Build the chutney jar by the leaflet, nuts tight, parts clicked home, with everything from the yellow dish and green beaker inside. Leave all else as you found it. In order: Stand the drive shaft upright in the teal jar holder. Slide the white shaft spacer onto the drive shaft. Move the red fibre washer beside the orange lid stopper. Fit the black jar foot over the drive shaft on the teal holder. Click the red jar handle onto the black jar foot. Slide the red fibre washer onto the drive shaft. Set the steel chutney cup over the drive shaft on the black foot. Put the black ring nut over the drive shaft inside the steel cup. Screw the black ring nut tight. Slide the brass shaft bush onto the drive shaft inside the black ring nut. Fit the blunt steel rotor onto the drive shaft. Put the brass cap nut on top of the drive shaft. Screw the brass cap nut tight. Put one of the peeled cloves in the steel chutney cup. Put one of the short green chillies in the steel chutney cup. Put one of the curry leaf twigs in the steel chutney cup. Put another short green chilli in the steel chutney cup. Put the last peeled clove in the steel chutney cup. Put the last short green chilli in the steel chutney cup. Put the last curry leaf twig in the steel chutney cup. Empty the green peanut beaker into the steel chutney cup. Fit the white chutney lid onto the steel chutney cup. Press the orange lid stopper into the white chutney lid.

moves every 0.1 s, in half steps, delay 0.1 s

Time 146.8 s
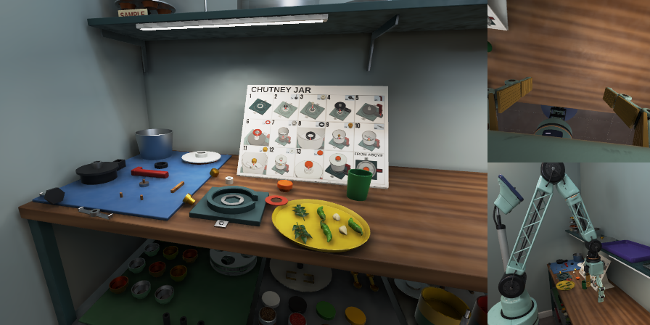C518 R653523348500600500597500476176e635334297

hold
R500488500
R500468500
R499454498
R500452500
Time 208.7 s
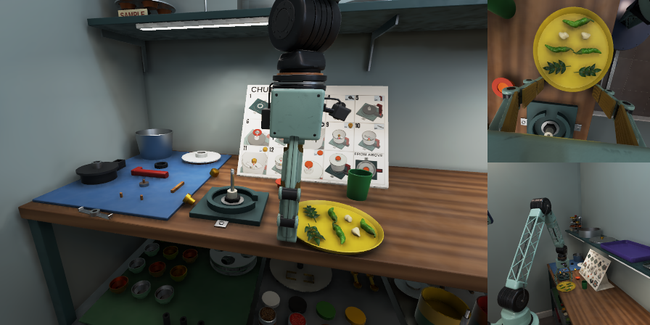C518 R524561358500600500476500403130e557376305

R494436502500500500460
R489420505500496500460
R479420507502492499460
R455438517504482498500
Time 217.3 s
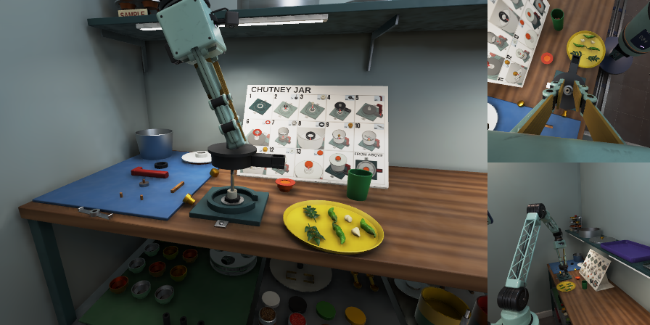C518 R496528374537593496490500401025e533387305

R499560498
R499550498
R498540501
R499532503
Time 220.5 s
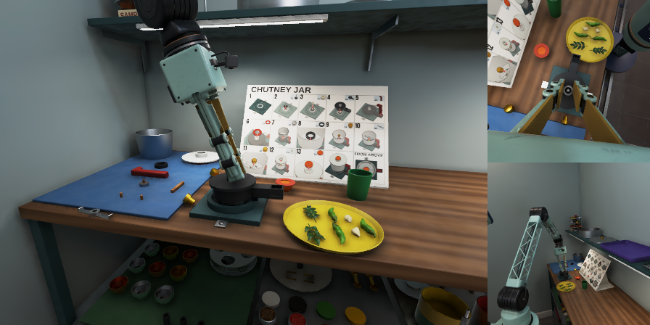C518 R496543374537593496489500401025e529392309

hold
R502500499501502502500
R502500499502502504500
R504500500502500506500
R503502501500500506500
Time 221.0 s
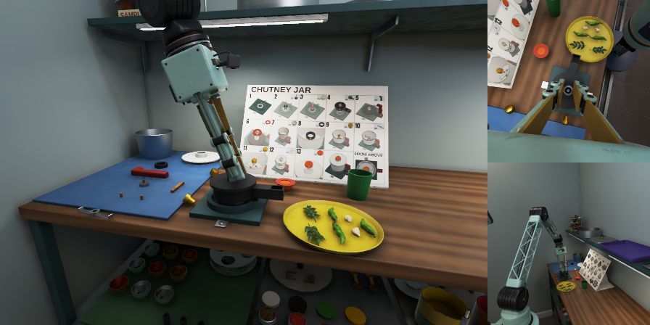C518 R496543374535594496488500401025e530392309

R502506499500500506500
R502510499
R502510499
R501508502
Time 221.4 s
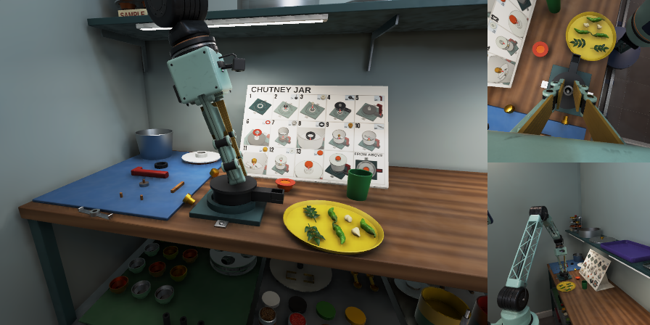C518 R496545374532595497488501401025e532390309

R500508500
hold
hold
R503502501
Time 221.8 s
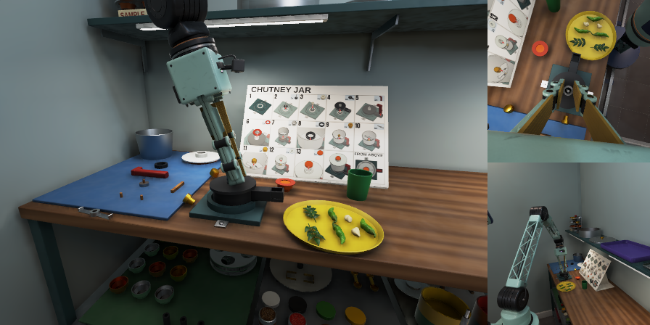C518 R496545374532595496488500401025e531391309

R503498501
R503492501
R502488499
hold
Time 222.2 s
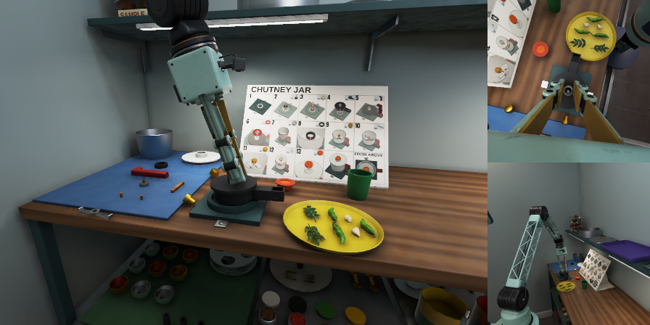C518 R496544374532595497488501401025e532390309

hold
hold
hold
hold
hold
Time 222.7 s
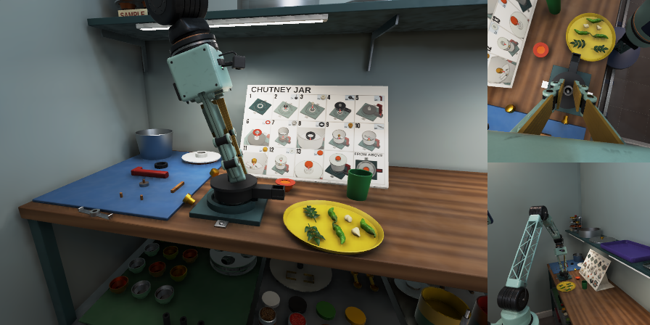C518 R496544374532595497488501401025e532390308

hold
R500498500501500502500
R500500500502502504500
R500500500500502506500
R500504500500500506500
R502506499500500506500
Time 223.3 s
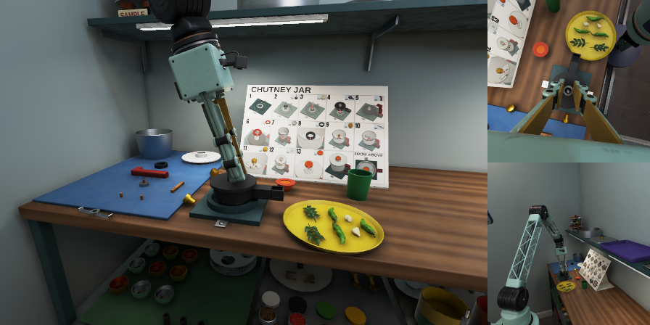C518 R496544374529596497487501401025e533389308

R500510500
R500508500
R500510500
hold
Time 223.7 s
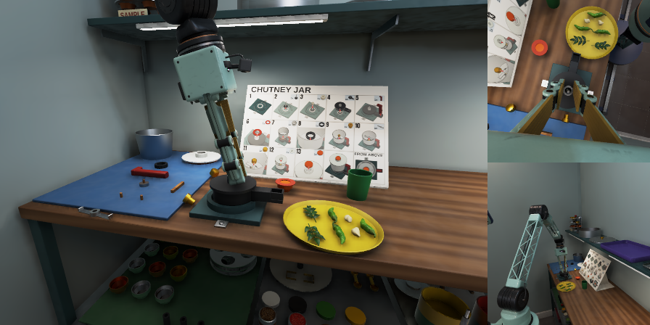C518 R496545374527596497487501401025e534388308

hold
hold
R502500499
R502496499
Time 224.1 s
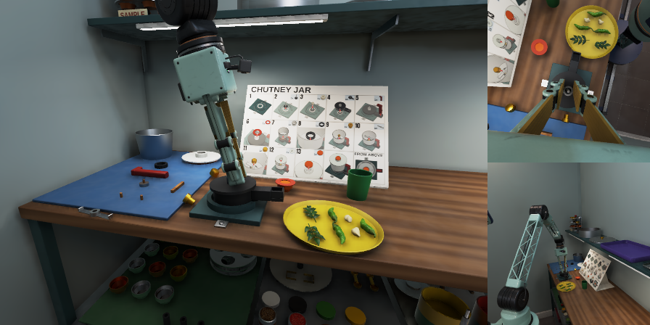C518 R496545374526596497487500401025e534388308

R500492500
R500488500
hold
hold
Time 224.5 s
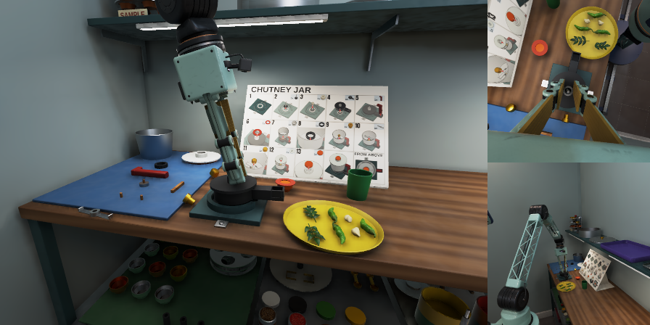C518 R497544374527596497487501401025e535388308

hold
hold
hold
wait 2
R500500500501500502500
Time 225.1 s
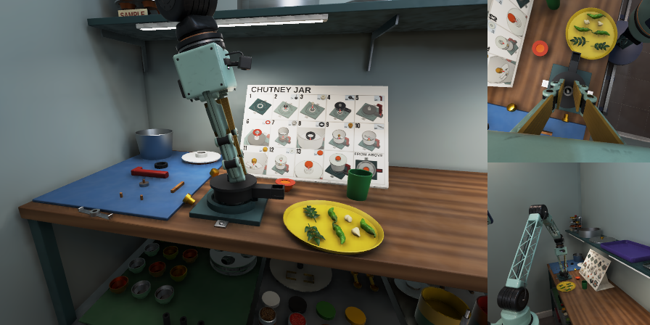C518 R497544374527596497487501401025e535387307

R500500500502502504500
R500500500501502508500
R500502500501500508500
R502504499500500506500
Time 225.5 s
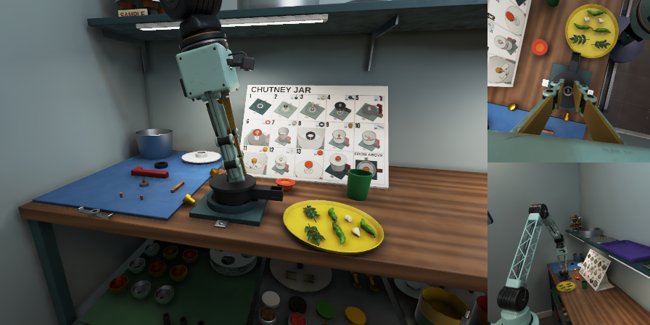C518 R497544374523597498486501401025e536386307

R500508500
R502510499501500502500
R500510500
hold
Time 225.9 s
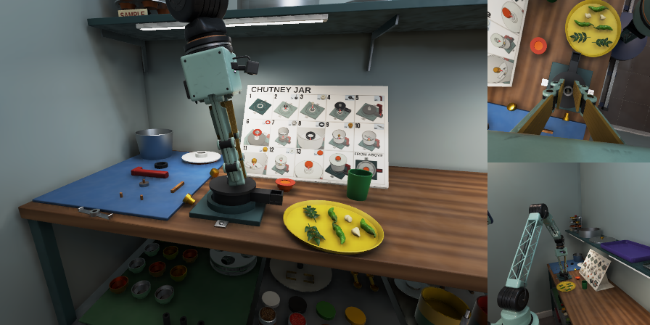C518 R497546374521598499486502401025e537386307

hold
hold
R500506500
R502514499
R500520500
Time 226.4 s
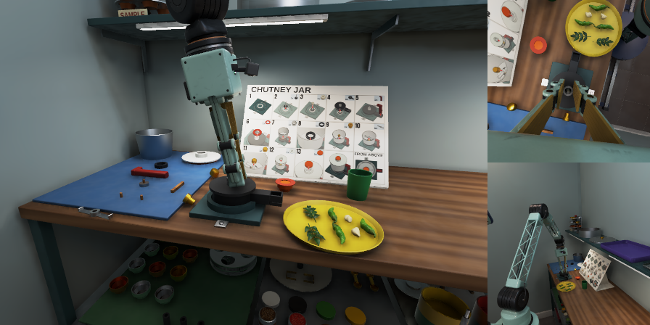C518 R497546374520598499486502401025e537386307

R500520500
R500526500
R502534499
R502536499
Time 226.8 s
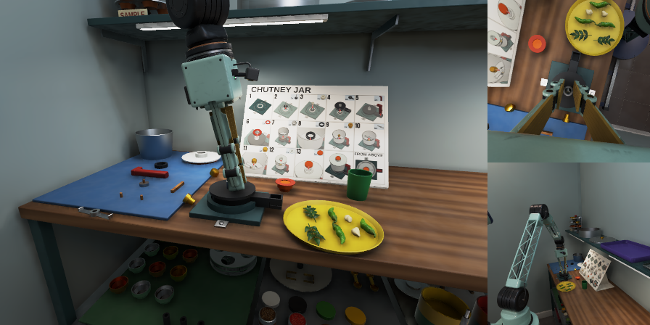C518 R496548374520598499486502401025e537387308

R503538501499500498500
hold
R502538499
hold
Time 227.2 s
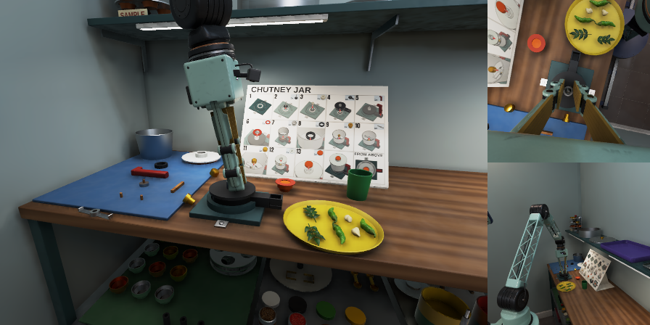C518 R497549374519598498486501401025e537387309

hold
R502534499
R502528499
R502518499
R502508499
R502502499
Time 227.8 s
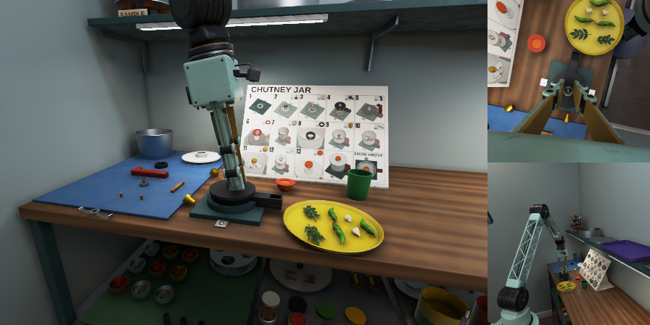C518 R497549374519598498486501401025e537387308

R502498499
hold
R502496499
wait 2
R502498499502500499510
hold
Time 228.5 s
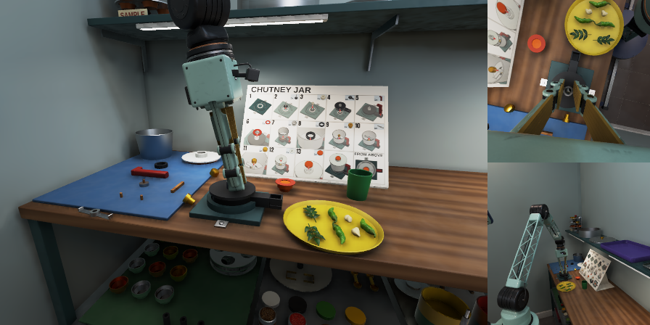C518 R497549374520598498486501401025e537387308

hold
hold
hold
hold
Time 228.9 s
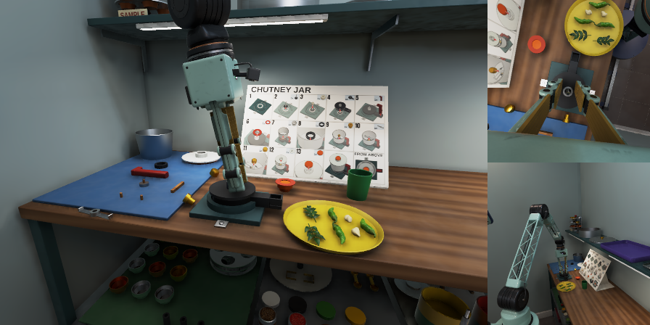C518 R497548374520598498486501401035e537387308

R500488500
R497474499
R492458492
R483452485
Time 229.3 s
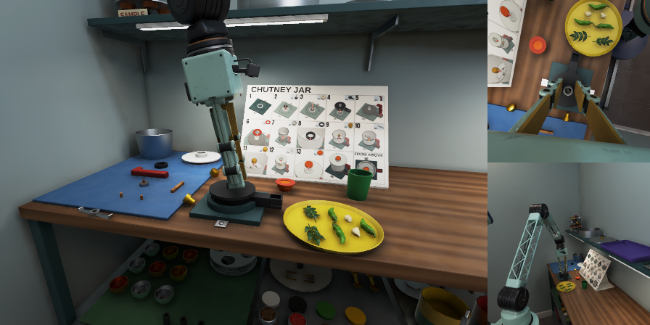C518 R497545374520598499486502401035e538385307

R469454472
R452466459499502498500
R435484449
R424496449497502499500
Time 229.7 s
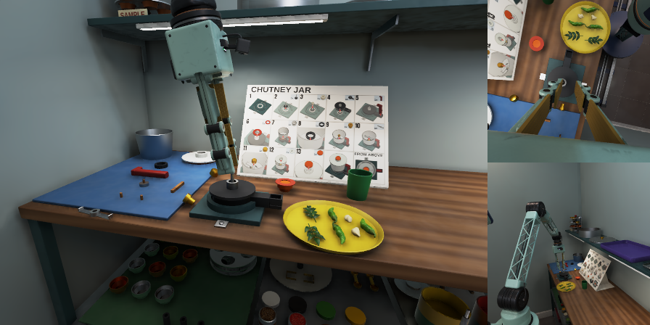C518 R490536368520598499485502401035e538382300

R417500463497502499500
R415500488
R412502513498502501500
R411502535498504501500
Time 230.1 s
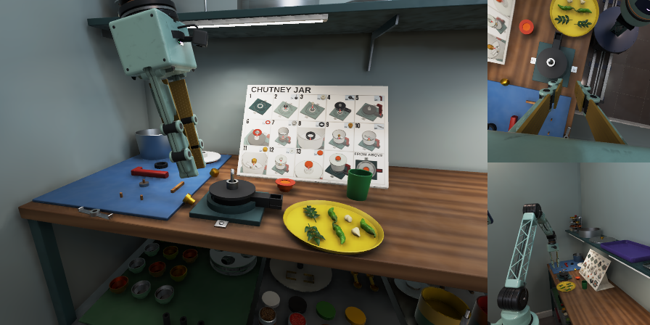C518 R473535360522598498484502401035e527386297

R409504551
R409504558499502503500
R413504562
R419506565502502504500
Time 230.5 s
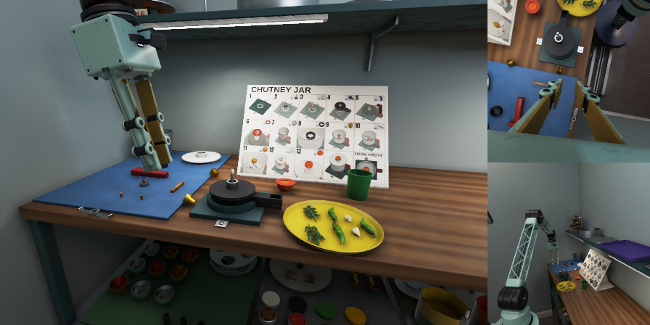C518 R453535370522597496482501402035e515399305

R427512570502504504500
R437516577
R449522585501502502500
R457526590
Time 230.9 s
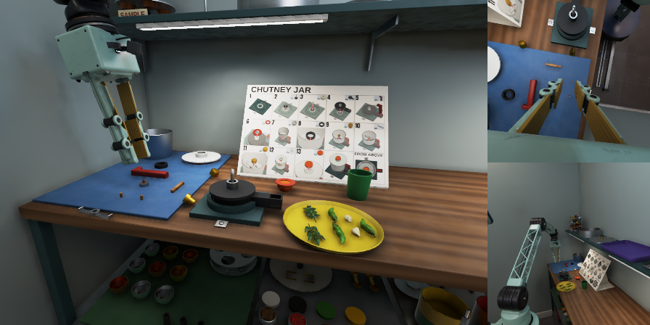C518 R436537386522597495480500402035e501423318

R468532594503502501500
R478534592
R482532586
R487528577503502503500
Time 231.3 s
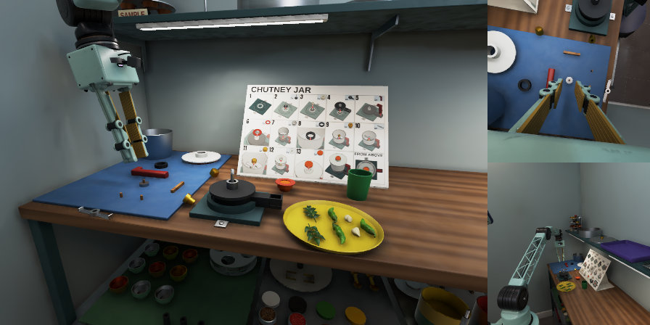C518 R429542403523597494479499402035e496442328

R490526563
R497528545
R501528528502500499500
R504520514
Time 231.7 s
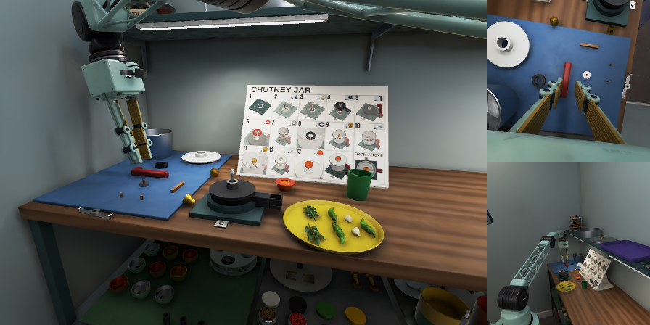C518 R427548415521597494478499403035e494463337

R502514506
hold
hold
hold
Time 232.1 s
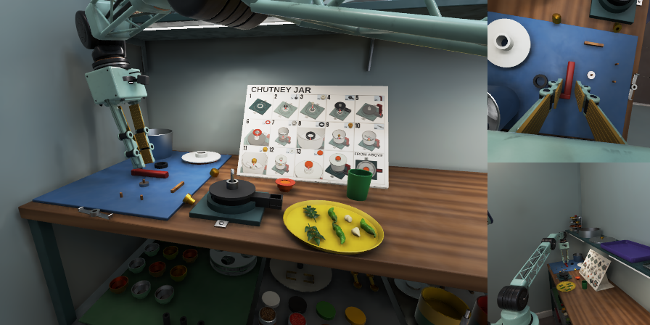C518 R428551417522597495477500403035e493466339

hold
hold
R504510498
R506520498500502500500
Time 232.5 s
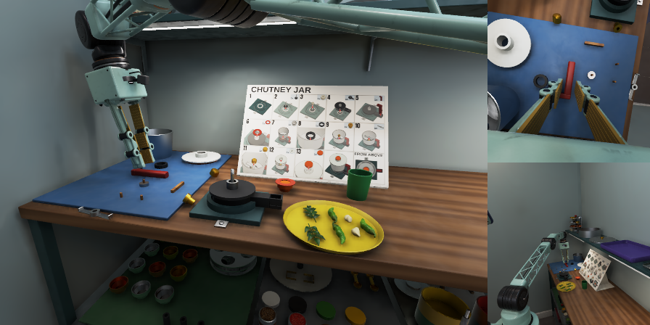C518 R428551417522597495478500403035e493466338

R508528499
R506530500
R504522500
R502514499
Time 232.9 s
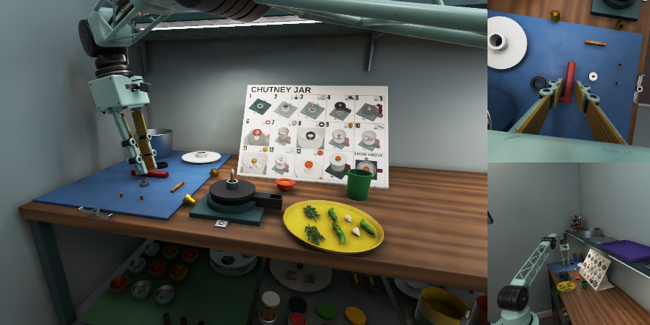C518 R429557417522597495477500403035e494464338

R502504499
hold
hold
hold
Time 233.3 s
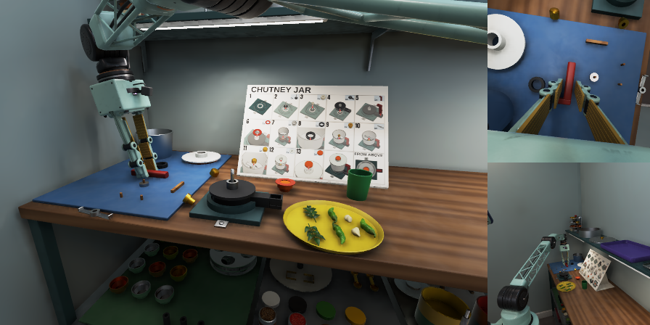C518 R429558416522597495477500403035e494463338

hold
R500500500500500500490
R500500500500500500490
R500500500500500500490
R500500500500500500483
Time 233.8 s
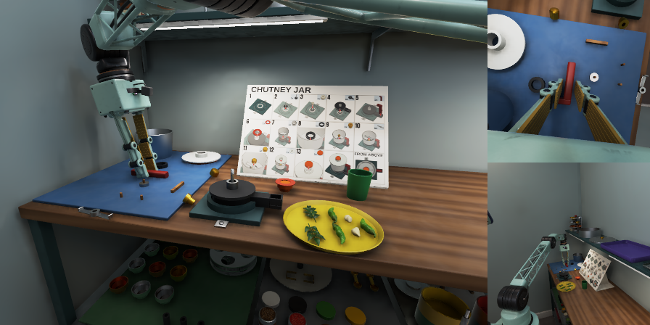C518 R429558416522597495477500403025e494462338

hold
hold
hold
hold
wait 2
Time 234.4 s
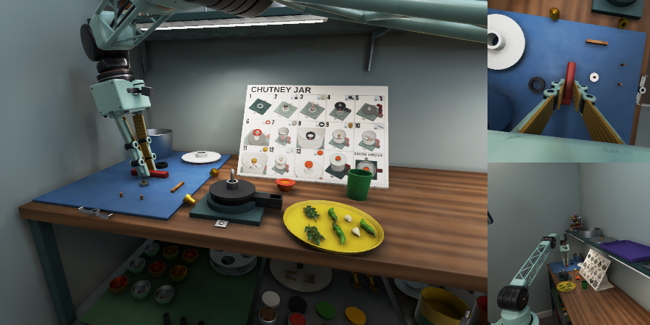C518 R429558416522597495477500403021e494462338

hold
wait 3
R500492500
R498482496501500502500
R496468486499498507500
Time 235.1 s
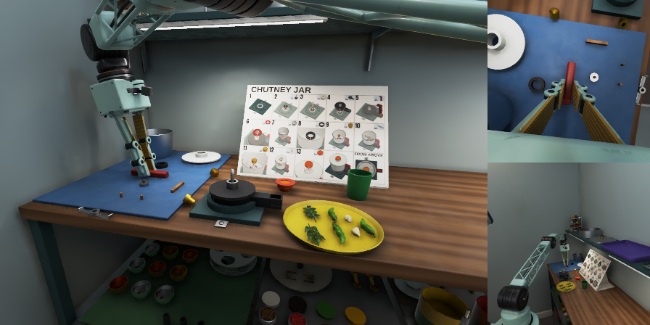C518 R429558417522597495477500403020e494462338

R494462474497496514500
R490464461495494524500
R487468449493492529500
R487468443492492534500
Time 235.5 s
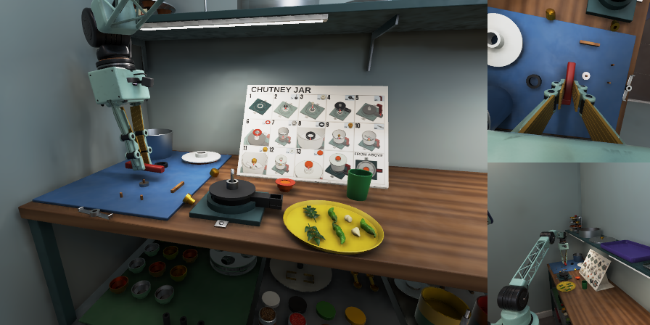C518 R428551411513599494480497402020e499446334

R487468438491492536500
R491468437492490538500
R496474439492490538500
R505478439491490536500
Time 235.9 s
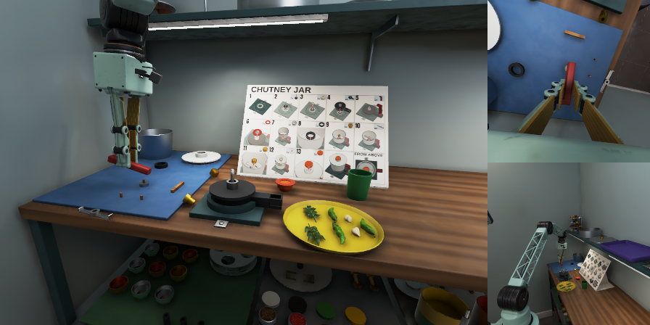C518 R425545398489599490489489401020e511421326

R512482441491490536500
R521486441492492538500
R531490444494492537500
R538492445494490537500
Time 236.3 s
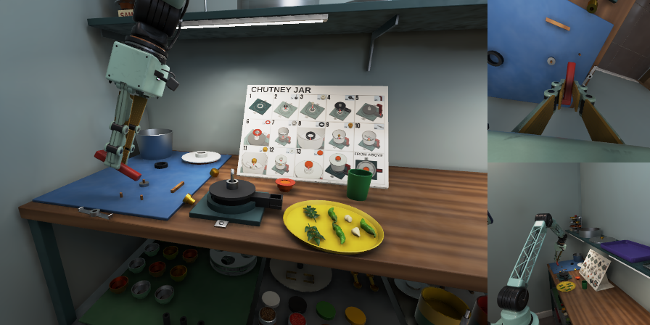C518 R428541384461591485500484401020e528400320

R543496447493490535500
R544500451493490535500
R544500455495490535500
R541500470495490535500
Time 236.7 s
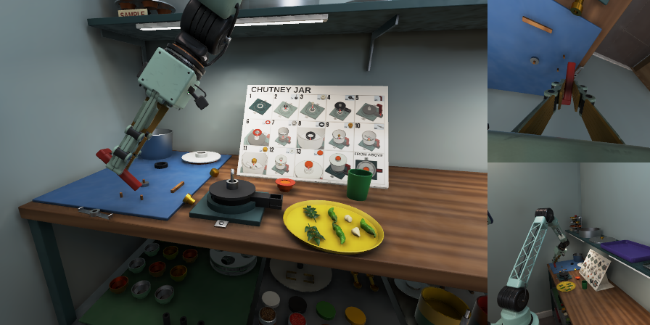C518 R436540373442579481510484402020e537394319

R538498482496490536500
R533500501498490536500
R527500519498492538500
R525500539498494538500
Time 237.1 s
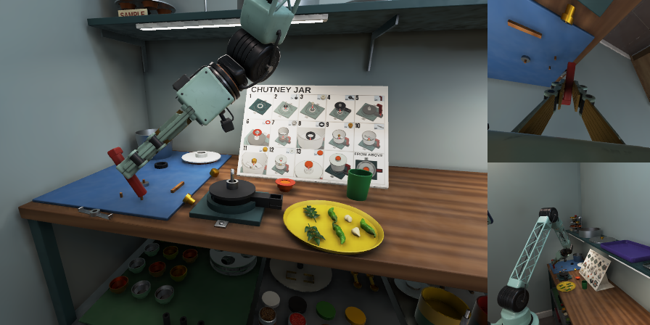C518 R444540369425562477519488403020e546395326

R521500554499494539500
R518500564499496539500
R516502569501496539500
R514508559501498534500
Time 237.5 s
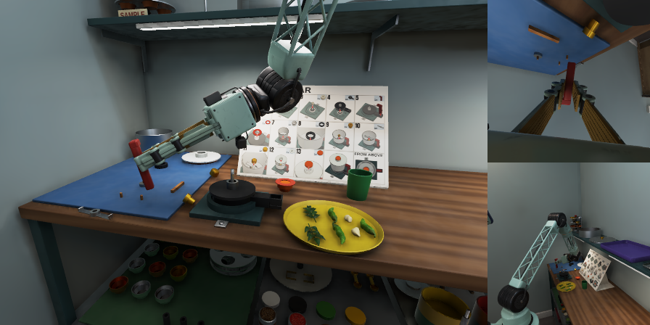C518 R449540381411538474526494404020e552411346

R510518545500500526500
R505526526501502517500
R502528514500502511500
R502522506
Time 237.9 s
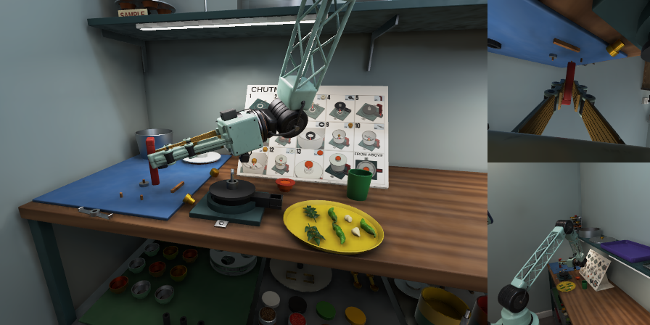C518 R451543389407524472528499404020e553422354

R501516502
R500506500
hold
hold
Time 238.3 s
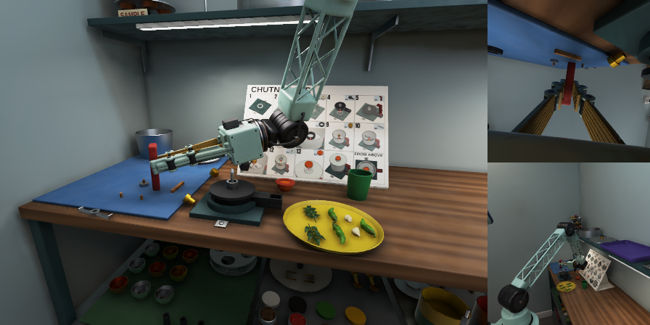C518 R451546389406522473528500404020e553426357

hold
hold
R500506500
R500512500
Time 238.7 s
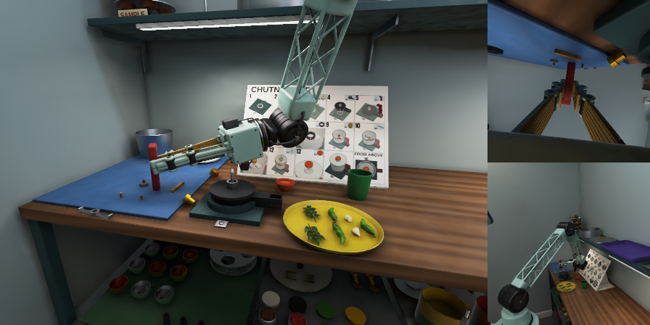C518 R451546389406522473528500404020e553425357

R500514500
R500510500
hold
hold
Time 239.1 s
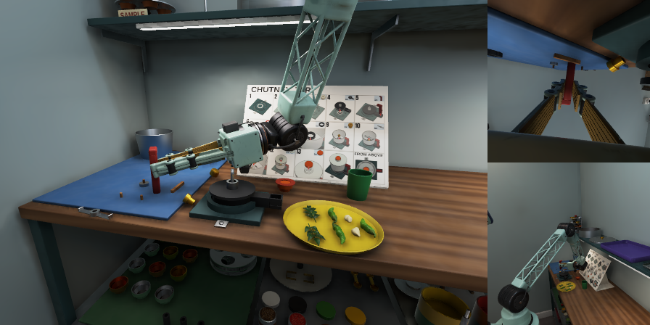C518 R451548389406522473528500404020e552427358

R500504500502500499514
hold
hold
hold
hold
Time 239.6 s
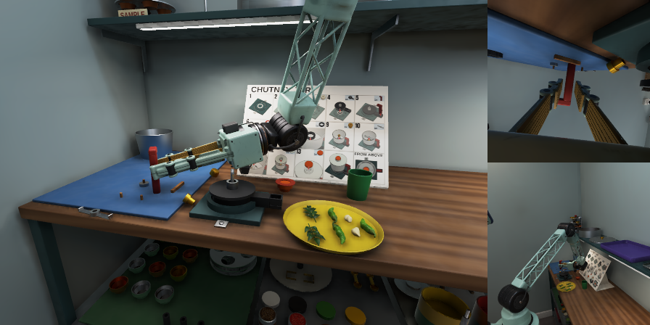C518 R451549389406522473528500404034e552427358

hold
hold
hold
hold
